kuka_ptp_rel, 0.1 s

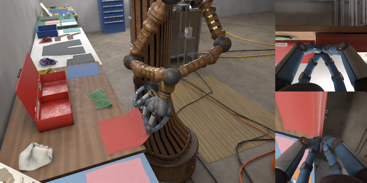R joints -2 -33 48 130 3 -106 -45, 124 -604 923, -24 -28 -93, 96 5 -26, 2, tips 0 -11 181, 13 2 183, 2 11 181, -12 -3 182. L joints -24 42 -105 89 59 -20 -65, -34 -447 920, -57 -65 -50, 76 -20 -61, 6, tips 0 14 176, 11 1 174, -1 -12 174, -11 0 174. Torso joints 531. Base. Camera 443 -1317 1599, -41 76 -51, 89 45 -3

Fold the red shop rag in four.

R: PTP_REL {A1 0.22, A2 0.67, A3 3.83, A4 0.02, A5 3.89, A6 -0.92, A7 -3.07}
R: GRIP(0.0)
L: PTP_REL {A1 -1.02, A2 -0.47, A3 1.62, A4 0.15, A5 -1.23, A6 -0.91, A7 0.98}
L: GRIP(0.0)
L: SET_middle({middle_x -0.1, middle_y 1.2, middle_z -0.6})
